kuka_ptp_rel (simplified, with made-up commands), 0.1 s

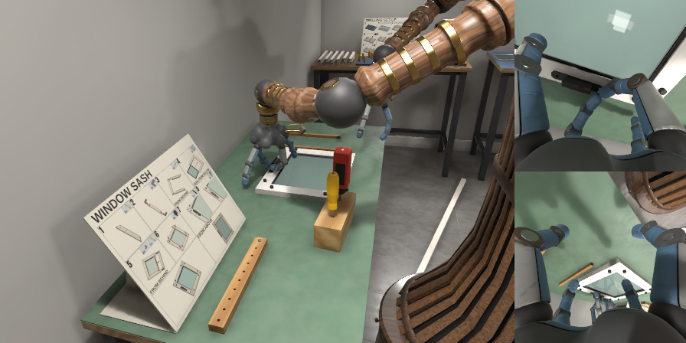R joints 89 81 -132 139 43 -54 -22, 408 -311 79, 23 20 -95, 6 97 22, 149, tips 0 -84 179, 85 0 179, 0 84 179, -84 0 179. L joints 18 61 -91 76 63 -78 25, 711 -38 32, 2 -8 -100, -82 56 -7, 2, tips 0 11 162, 121 0 174, 0 -11 162, -121 0 174. Torso joints 468. Base. Camera 442 1147 653, 23 -86 -46, -97 -23 -6

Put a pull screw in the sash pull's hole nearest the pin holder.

R: GRIP(149.3)
L: PTP_REL {A1 0.23, A2 -0.06, A3 -0.09, A4 0.35, A5 -0.09, A6 -0.07, A7 0.13}
L: GRIP(0.0)
